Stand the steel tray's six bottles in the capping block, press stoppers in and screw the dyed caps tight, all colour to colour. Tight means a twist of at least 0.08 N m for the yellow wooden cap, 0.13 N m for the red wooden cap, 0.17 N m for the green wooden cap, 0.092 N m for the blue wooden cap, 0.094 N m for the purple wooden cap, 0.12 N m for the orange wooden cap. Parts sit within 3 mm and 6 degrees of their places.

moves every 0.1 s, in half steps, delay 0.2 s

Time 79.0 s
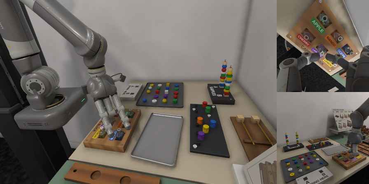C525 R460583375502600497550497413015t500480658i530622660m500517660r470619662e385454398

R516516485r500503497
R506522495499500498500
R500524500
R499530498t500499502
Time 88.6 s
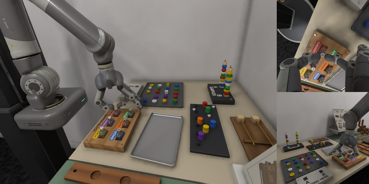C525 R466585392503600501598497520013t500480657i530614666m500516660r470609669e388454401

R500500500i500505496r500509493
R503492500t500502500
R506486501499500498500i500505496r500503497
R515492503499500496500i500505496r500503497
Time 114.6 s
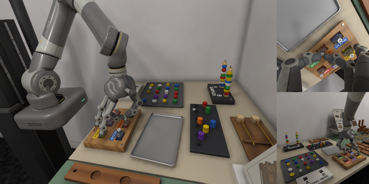C525 R477585372497600499413497451007t500483658i530601673m500513660r470600674e426471442

Ri500518488r500516489
Ri500513490r500509493
R499502498r500508493
R499494498i500505496r500506495
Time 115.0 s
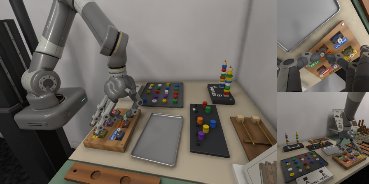C525 R477585372497600499413497451013t500481657i530620661m500517660r470618663e426471443

R495486496
R487490493497500502500r500502498
R480504487496500505500
R486516491
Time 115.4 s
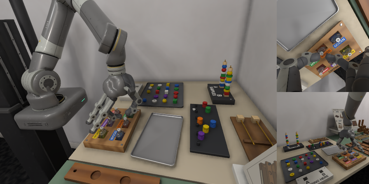C525 R475583371497600498413496451013t500480657i530625657m500517660r470624658e425470443

R494522495r500501499
R499524498
R498528501t500499502
R497532500t500498504
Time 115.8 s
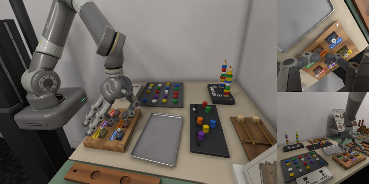C525 R474585369496600497413495451012t500482655i530625657m500517660r470624657e427471442

R497534500t500496506
R494532499t500495508
Rt500493510
Rt500491512
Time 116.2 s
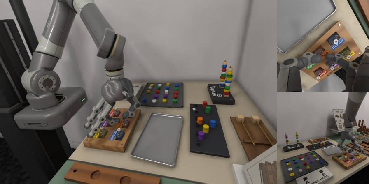C525 R474587370497600498413496451009t500485650i530625657m500517660r470624657e427471442

Rt500490513
Rt500489514
R492516499t500488515
R493500498t500487516
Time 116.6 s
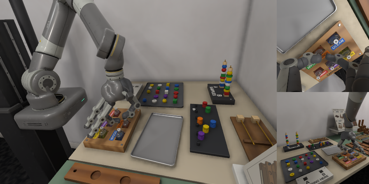C525 R474587370497600498413497451009t500485651i530625657m500517660r470624657e427471442

R500476500499496506500t500486515
R512456506498486504500t500487512
R534458512497466502500
R555474516498446501500t500505495
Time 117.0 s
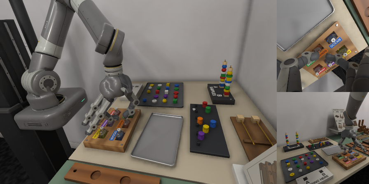C525 R475580370496600497415495447021t500473666i530625657m500517660r470624657e423470442

R576494520501428502500t500509491
R585506523503418500500t500509491
R591512526502412499500
R592514528500410497500
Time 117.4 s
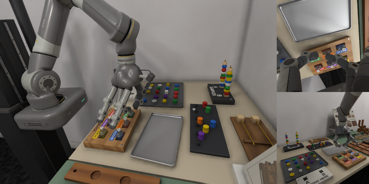C525 R490577374497600495453494412016t500478661i530625657m500517660r470624657e424467435

R593514527500410497500
R592512525502410499500
R592512525502410499500t500500499
R591514526503412498500
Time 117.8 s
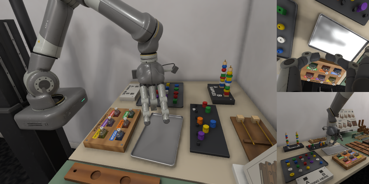C525 R510579380500600495520495402014t500480658i530625657m500517660r470624657e433469428

R591514526502412499500
R592514525502410499500e553532480
R592514525502410499500e556536477
R589514525502414499500e553538474
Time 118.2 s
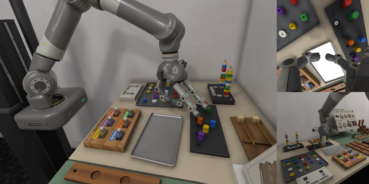C525 R531582386502600497578497437014t500480658i530625657m500517660r470624657e445475423

R577512522502426499500
R562510518502440499500
R543508510502458499500
R526506505502474499500
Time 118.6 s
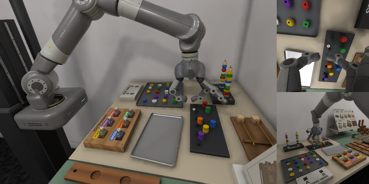C525 R548584391502600499599498490014t500480658i530625657m500517660r470624657e456484418

hold
R501502502
hold
hold
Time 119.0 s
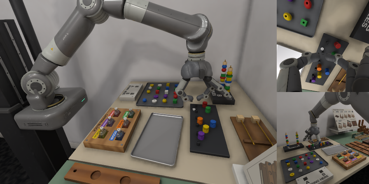C525 R551584391503600500600497501014t500480658i530625657m500517660r470624657e458486416

R500518500
R500532500
R500546500
R500550500499500498500
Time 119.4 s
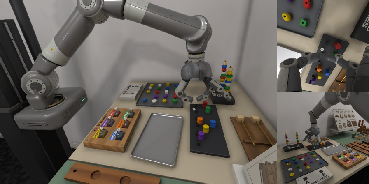C525 R551587392503600500600497501014t500480658i530625657m500517660r470624657e459487416

R500540500
R500526500
R499512498
hold
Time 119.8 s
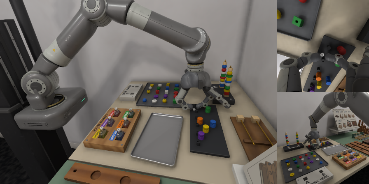C525 R551595392503600500600497501014t500480658i530625657m500517660r470624657e461489417

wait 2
Rt500504500m500496500
Rt500505500m500495500
hold
Rt500504500m500495500
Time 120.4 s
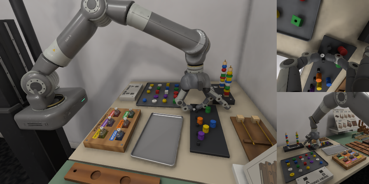C525 R551596391503600500600497501011t500481658i530625657m500516660r470624657e461489417

Rt500504500m500495500
Rt500499500m500499500
Rt500500499i500498501m500497498r500497503
Rt500500499i500494505m500497498r500493506
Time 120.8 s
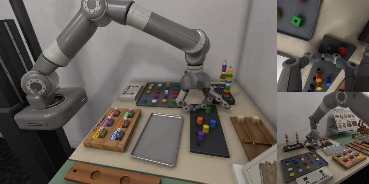C525 R551595391504600500600496501002t500486658i530625657m500511660r470624657e461489417

R500502500t500503499i500493506m500496498
R498492501i500492506r500492506
R493476500i500492506r500492506
R473458498i500492506r500492506
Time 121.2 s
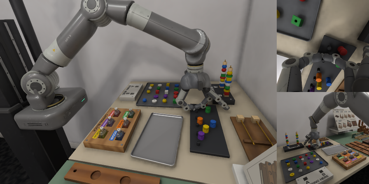C525 R551595391503600500600497501001t500485657i530619662m500509659r470618662e461489417

R446450496500498500500i500492505r500492505
R418458495i500492505r500492505
R400472494i500493504e421434505
R391482493i500493504r500494504
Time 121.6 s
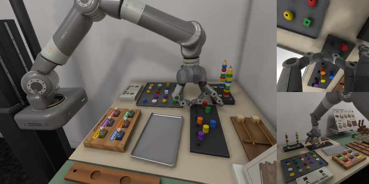C525 R543586391504600500600496502000t500486658i530609669m500510659r470609669e450478417

R387486494500498503500
R386486492
R387488494
R387488494
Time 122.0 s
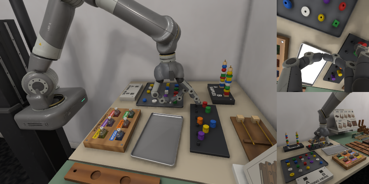C525 R519582390504600500600496503000t500486658i530602673m500510659r470603673e430465415

R387488494500498503500i500499500r500501499
R397492493
R410498494
R438504495m500497499r500498500
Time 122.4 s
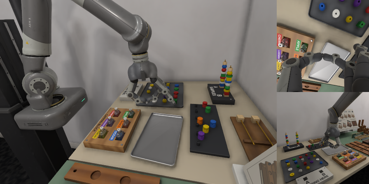C525 R494578388504600500600496504000t500486658i530600674m500510659r470602673e408456407

R465508497
R487508500
R496504501
hold
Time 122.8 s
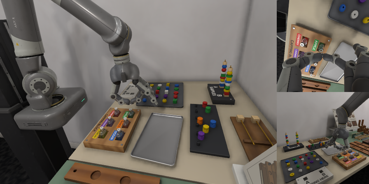C525 R482579388504600500600496504000t500486658i530600673m500510660r470600673e400455403

hold
R502514499t500503498m500496498r500500501
R502526499
R502526499
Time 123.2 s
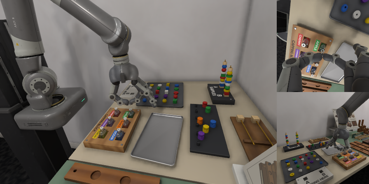C525 R482579388503600500600497504000t500486658i530600673m500510660r470600673e401455404

R500520500
R498516501
R500514500
hold
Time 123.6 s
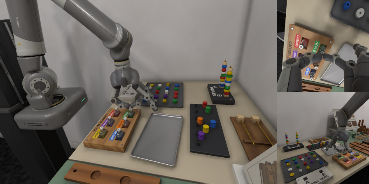C525 R482584388503600500600497504000t500486657i530600673m500510660r470600674e404455405

R500504500
hold
hold
Rt500501499m500498499
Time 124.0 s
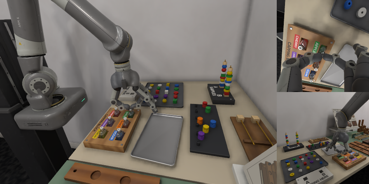C525 R482585387503600500600497504000t500486657i530600673m500510660r470600674e405455405

Rt500500499m500499500
Rt500498500m500502500
Rt500497500m500503500
Rt500495500m500505500
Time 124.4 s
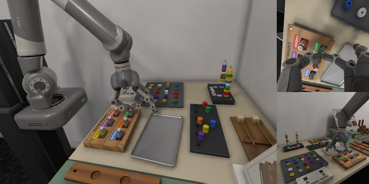C525 R482585388503600500600497504001t500486657i530600673m500510660r470600674e405456405

Ri500507496m500507500r500507496
Ri500514492m500507501r500515490
Rt500498501i500516490m500507501r500516490
Ri500514491m500503501r500516489
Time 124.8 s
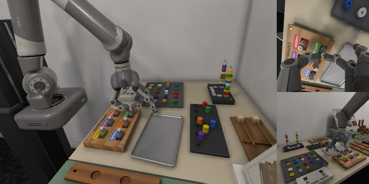C525 R482585388503600500600497504010t500482657i530603672m500515659r470603673e405456405

Ri500512491m500500501r500511491
R500498500m500498500r500507494
R503488500i500505496
R511488501500500497500r500505496
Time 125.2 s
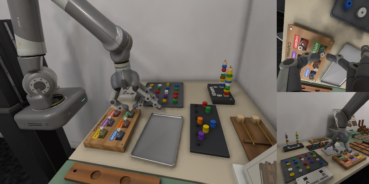C525 R482585388503600500600497504015t500480658i530621660m500519661r470621661e404455405

R521496501501500494500
R523508500
R513520500i500501499
R504524499
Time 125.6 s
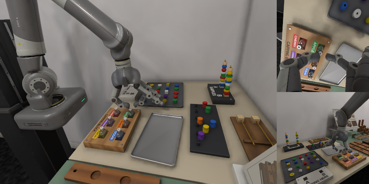C525 R485583388506600500600494504014t500480658i530624658m500517660r470624658e405456406

R500526500
R500532500
R500534500t500496505
R500534500
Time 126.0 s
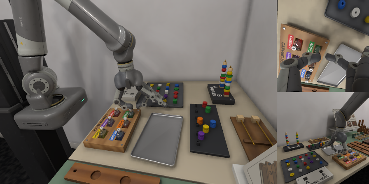C525 R486586388505600500600495504010t500484653i530623658m500517660r470625657e408456407

R503532500t500494509
Rt500492511
Rt500491513
Rt500490514
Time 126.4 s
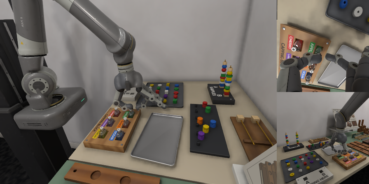C525 R486587388505600500600495503009t500485650i530623658m500517660r470625657e409456407

Rt500489515
R503524500t500487516
R503512500t500486516
R500488500t500485516
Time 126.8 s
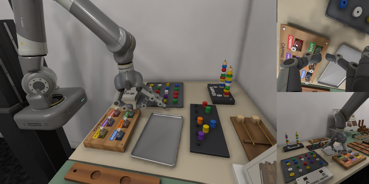C525 R486586388505600500600495503010t500484652i530623658m500517660r470625657e409456407

R497460500
R496446498500500497500t500488508
R499450498t500501498
R501472502t500508492
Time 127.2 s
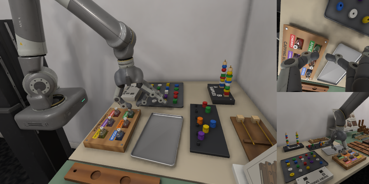C525 R486579388505600500600495504022t500472667i530623658m500517660r470625657e401455404

R501492502t500510491
Rt500507493
hold
R500502500
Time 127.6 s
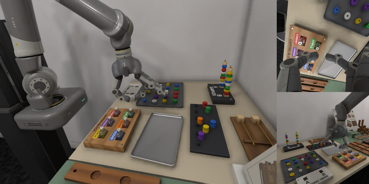C525 R486573388506600500600494504016t500478661i530623658m500517660r470625657e399455403

Rt500498502m500503503
Rt500482514m500518513
Rt500458521m500545520
Rt500440517m500560516
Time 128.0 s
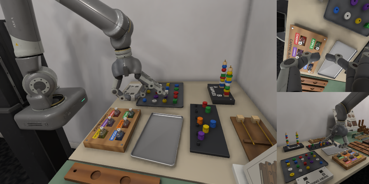C525 R486573388506600500600494504016t500479660i530623658m500519662r470625657e399455403

Rt500445506m500554505
Rt500465498m500534497
Rt500480495
hold
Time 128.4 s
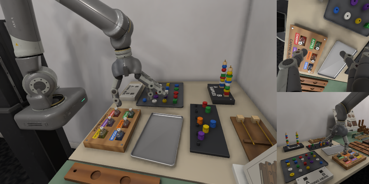C525 R486573388506600500600494504137t500421680i530623658m500581681r470625657e399455403

hold
R506504498500496500500t500506499m500491500
R514504495500492500500t500510499m500488500
R522504493500488500500t500511499m500488500
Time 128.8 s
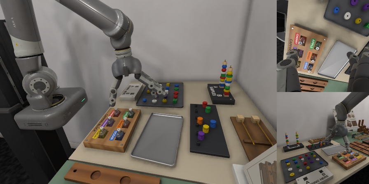C525 R486573388506600500600494504152t500409676i530623658m500590678r470625657e399455403

R527504489500486500500t500510499m500489499
R535506486500482500500t500508500m500489500
R545508483500476500500t500507500m500488500
R554508481502470499500t500506500m500488500e557514522
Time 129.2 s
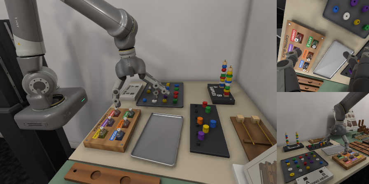C525 R492574386506600501599494514128t500422676i530623658m500574678r470625657e406456406

R563508480500468497500t500507500m500488500
R566508477499466498500t500507500m500488500
R566508475500464500500t500508500m500488500
R569508475502464499500t500509500m500488500
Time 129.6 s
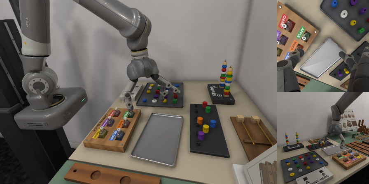C525 R504575382506600502593494536107t500430676i530623658m500560678r470625657e421460410

R570510476500462497500t500509500m500488500
R569510475499462498500t500510500m500488500
R569508475499464498500t500510500m500488500
R569508475500464497500t500510500m500488500
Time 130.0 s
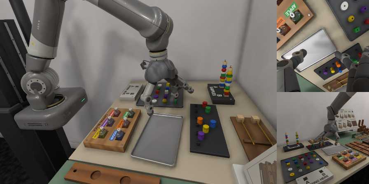C525 R519577376504600504579494561084t500438676i530623658m500546678r470625657e436467408

R567508476502462499500t500509500m500488500
R567508476502464499500t500511500m500488500
R567508476500464497500t500511500m500495500e554544479
R566508477500464497500t500512500m500495500
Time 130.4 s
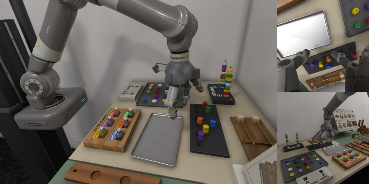C525 R534578371503600506558494581059t500449676i530623658m500532678r470625657e449476403

R563508480499466498500t500512500m500497500
R557508479499470498500t500513500
R549508482500474497500t500513500m500498500
R537506486500480497500t500502499i500501499m500496499r500499501
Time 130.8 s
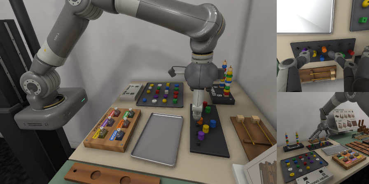C525 R549579366502600506534494594041t500462676i530623658m500525678r470625657e460487397

R530504490500486500500t500505498i500499501m500489497r500497503
R522504493500488500500t500502499i500501499m500499499r500499500
R516506495502490499500t500508498i500500499m500493498r500499501
R508502497t500502501i500502498m500506502r500502498
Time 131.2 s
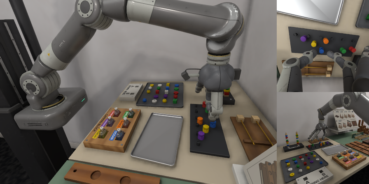C525 R557580363501600507520493598026t500469675i530622659m500519677r470624658e466495393

R503502498499500498500t500501500m500500501r500501499
R500502500t500500501i500503497m500506502r500500499
Ri500505496r500502498
Rr500503497
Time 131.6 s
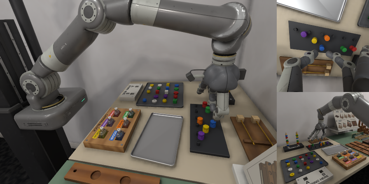C525 R559580363501600507517493598025t500473675i530621660m500521678r470622659e466496392

R500512500r500503497
R500522500r500505496
R499536498r500503497
R499542498
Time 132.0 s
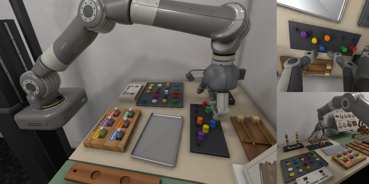C525 R558581363501600507517493598027t500473676i530623659m500524678r470620661e467496392

R500538500r500505496
R500526500r500505496
R498514501
hold
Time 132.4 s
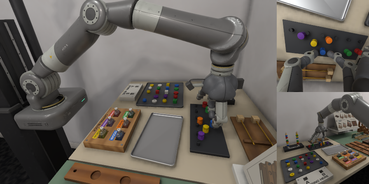C525 R558589363501600507517493598027t500473676i530623658m500524678r470621660e468498392

hold
hold
Rt500504500i500502498m500495500
R500502500
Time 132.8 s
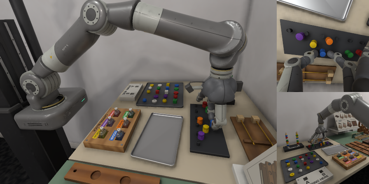C525 R558590363501600507517493598027t500473676i530623658m500524678r470625657e468498392

Rt500505500m500494500
Rt500504500i500502498m500494500
Rt500504500m500495500
Rt500501500m500497499
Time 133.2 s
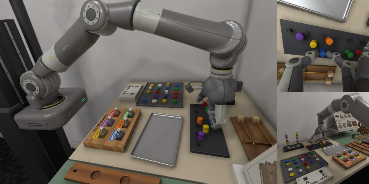C525 R558590363501600507517493598018t500477676i530622659m500519679r470625657e468498392

Rt500505498i500500499m500491496r500497503
Rt500509496i500496503m500484493r500493506
R500500500t500511495i500493506m500483492r500493506
R497488500t500511496i500493505m500483493r500492506
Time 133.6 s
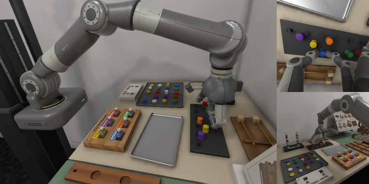C525 R558590363501600507517493598015t500479676i530618662m500516678r470623659e468498392

R492474499i500495504r500492506
R470458498500498500500i500496503r500492506
R444450495500496500500i500494504r500492505
R414456493500494500500i500497502r500492505e435422517
